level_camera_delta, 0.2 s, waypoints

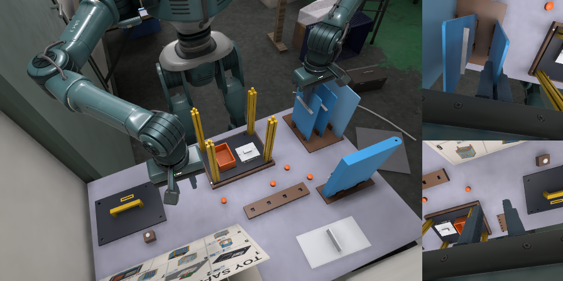R -117 544 258, 0 100 0, -95 0 -30, 32. L 244 585 555, 3 100 2, -93 4 -36, 3. Base. Camera 768, -8 81 58, 100 10 0

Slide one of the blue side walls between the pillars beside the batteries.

R499500500500499500500 L500410500499500500497 B500500500
